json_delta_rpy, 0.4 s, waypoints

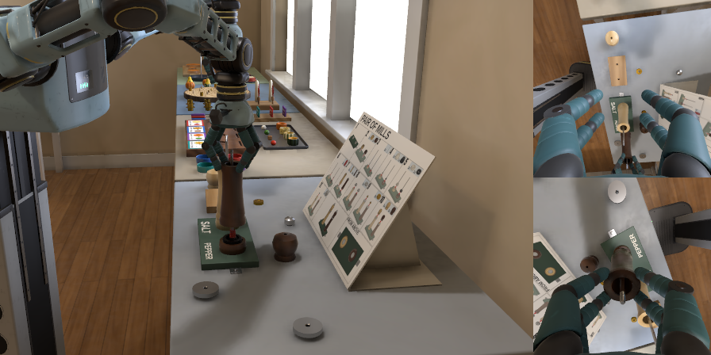R 422 -29 211, 0 0 -100, -98 21 0, 31, tips 19 -23 130, 19 24 130, -19 23 130, -19 -23 130. L 354 299 341, 0 0 -100, 99 13 0, 50, tips 19 33 131, 19 -33 131, -19 -33 131, -19 33 131. Base. Camera 606 -1130 542, -10 95 -31, 99 11 1

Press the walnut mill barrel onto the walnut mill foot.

{"right": {"position": {"x": -0.4, "y": -0.8, "z": -27.7}, "rotation": {"roll": 0.1, "pitch": -0.2, "yaw": 0.0}, "grip": 0.14, "thumb": {"thumb_x": 0.0, "thumb_y": 14.0, "thumb_z": -4.9}, "index": {"index_x": 3.0, "index_y": -24.0, "index_z": -9.0}, "middle": {"middle_x": 3.0, "middle_y": -23.0, "middle_z": -9.0}, "ring": {"ring_x": 3.0, "ring_y": 23.0, "ring_z": -9.0}}, "left": {"position": {"x": -0.1, "y": -0.2, "z": 0.0}, "rotation": {"roll": 0.1, "pitch": 0.0, "yaw": 0.0}, "grip": 0.45, "thumb": {"thumb_x": 0.4, "thumb_y": 0.5, "thumb_z": 0.7}, "index": {"index_x": 0.0, "index_y": 0.1, "index_z": 0.1}, "middle": {"middle_x": 0.0, "middle_y": 0.1, "middle_z": 0.1}, "ring": {"ring_x": 0.0, "ring_y": -0.1, "ring_z": 0.1}}, "base": {"forward": 0.0, "left": -0.1, "turn_left": 0.0}}
